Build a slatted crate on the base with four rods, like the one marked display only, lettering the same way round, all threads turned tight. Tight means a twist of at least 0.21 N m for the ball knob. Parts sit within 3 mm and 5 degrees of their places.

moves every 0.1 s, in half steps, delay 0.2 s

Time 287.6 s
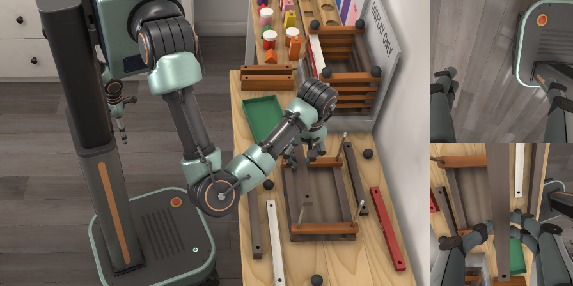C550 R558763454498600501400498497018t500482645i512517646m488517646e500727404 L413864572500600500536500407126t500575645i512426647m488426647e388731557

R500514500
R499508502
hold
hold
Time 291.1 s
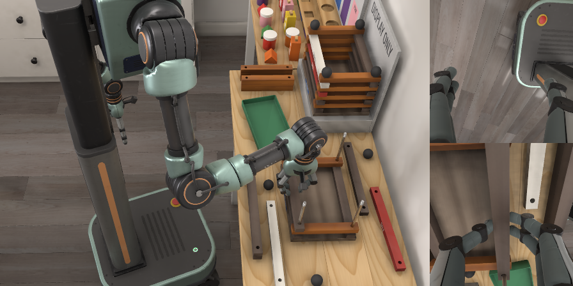C550 R558796454498600502400498497018t500482645i512517646m488517647e488739419 L413864572500600500536500407126t500575645i512426647m488426647e388731557

R500498500501500498500t500507497i500494498m500494498
Rt500499500i500501500m500501500
R500498500500500500500t500498500i500502500m500502500
Rt500497500i500503500m500503500
R502494501t500497500i500504500m500504500
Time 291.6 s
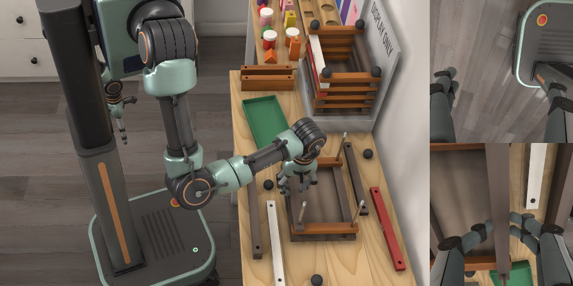C550 R558796454499600502400499497021t500480645i512519646m488518647e487739418 L413864572500600500536500407126t500575645i512426647m488426647e388731557

R504476502500506500500t500491500i500509500m500510500
R510456503500514500500
R528448508500540500500
R547452513500566500500
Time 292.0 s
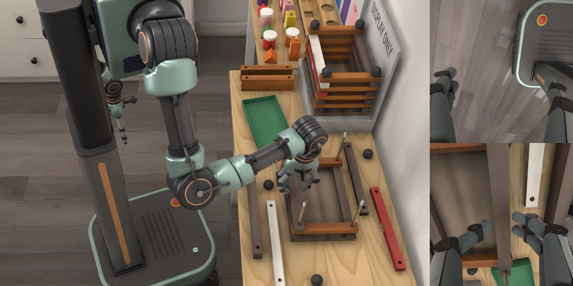C550 R559793454498600502400498500034t500474645i512525646m488525647e488738418 L413864572500600500536500407126t500575645i512426647m488426647e388731557

R561460518500586500500
R566464521500594500500
R569466520500598500500
R569468520497598501500
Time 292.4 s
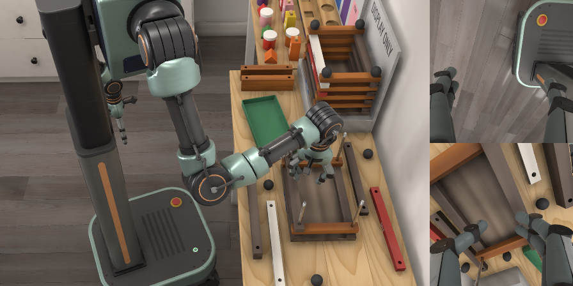C550 R570783457500600503416498554042t500470645i512529646m488530647e500738422 L413864572500600500536500407126t500575645i512426647m488426647e388731557

R567468519497596501500
R567466519498596499500
R568468517500596500500
R567468519500596500500
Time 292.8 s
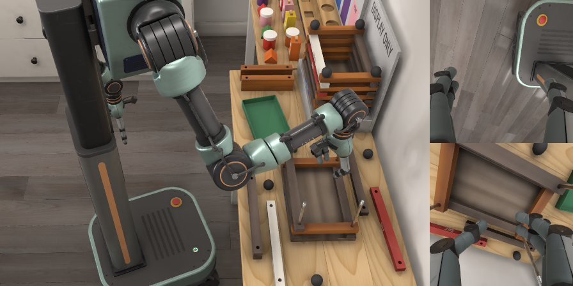C550 R583777461501600502461499592042t500470645i512529646m488530647e509737431 L413864572500600500536500407126t500575645i512426647m488426647e388731557

R567466519498596499500
R564468520498596499500
R564470524500598500500
R560474531500598500500
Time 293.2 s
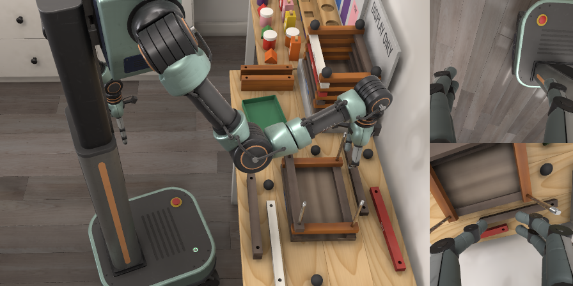C550 R599770465501600500536499593042t500470645i512529646m488530647e524731443 L413864572500600500536500407126t500575645i512426647m488426647e388731557

R549482544500596500500
R535492559500594500500
R519506577500592500500
R504514588500582500500
